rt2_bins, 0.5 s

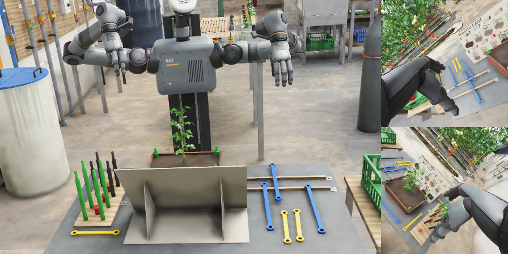R 439 -248 484, -2 0 -100, 98 17 -2, 96, tips 17 -13 122, 29 106 123, 6 107 125, -13 40 67. L 493 353 405, 0 0 -100, -100 0 0, 96, tips 17 13 122, 29 -106 123, 6 -107 125, -18 -107 121. Base. Camera 2027 26 910, -91 -1 -40, 2 100 -8

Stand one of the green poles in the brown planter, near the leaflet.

0 127 127 128 128 128 128 0 128 128 128 128 128 128 128 128 128 128 128 128 128 128 128 128 128 128 0 128 128 128 128 128 128 128 128 128 128 128 128 114 127 165
